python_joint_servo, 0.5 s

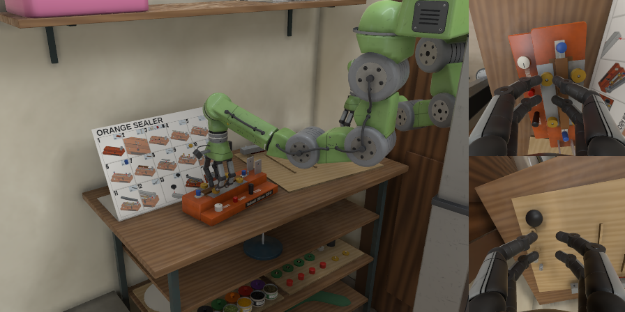R joints 25 -26 82 60 112 157 22, 422 -359 135, 0 0 -100, 43 90 0, 28, tips 18 -22 146, 18 22 146, -18 22 147, -18 -22 147. L joints 9 1 61 47 127 139 -72, 543 270 94, 0 0 -100, 99 -16 0, 15, tips 19 16 147, 18 -15 147, -18 -16 147, -18 16 146. Torso joints 715. Base. Camera -372 1157 716, 64 -67 -38, -73 -69 -1
right.servo_j([0.444, -0.452, 1.430, 1.046, 1.963, 2.735, 0.389])
right.gripper.move(0.028)
right.move_thumb(0.018, -0.022, 0.146)
right.move_index(0.018, 0.022, 0.146)
right.move_middle(-0.018, 0.022, 0.147)
right.move_ring(-0.018, -0.022, 0.147)
left.servo_j([0.156, 0.011, 1.060, 0.823, 2.208, 2.429, -1.249])
left.gripper.move(0.015)
left.move_thumb(0.019, 0.016, 0.147)
left.move_index(0.018, -0.015, 0.147)
left.move_middle(-0.018, -0.016, 0.147)
left.move_ring(-0.018, 0.016, 0.146)
torso.move(0.715)
base.move(0.000, 0.000, 0.000)

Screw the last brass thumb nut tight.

right.move_middle(-0.018, 0.023, 0.147)
left.servo_j([0.164, 0.155, 0.806, 0.981, 2.133, 2.528, -0.193])
left.move_thumb(0.018, 0.016, 0.147)
left.move_index(0.018, -0.015, 0.146)
